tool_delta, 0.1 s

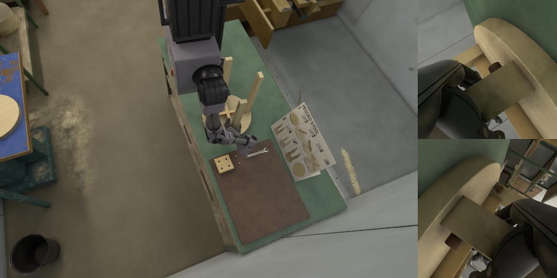R 251 1459 752, 28 22 93, -96 13 26, 56, tips 15 12 125, 24 83 126, 5 83 125, -14 84 122, -36 84 109. L 198 1460 964, 68 22 -69, 73 -13 68, 52, tips 15 -14 124, 24 -81 125, 5 -82 125, -14 -84 122, -36 -84 109. Base. Camera 2409, 5 92 40, 100 -5 0

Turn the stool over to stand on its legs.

R501500500500500500501t500498500i500500499m500500500r500500500l500500500 L500500500500500500505t500504500i500498500r500500500l500500500 B500500500
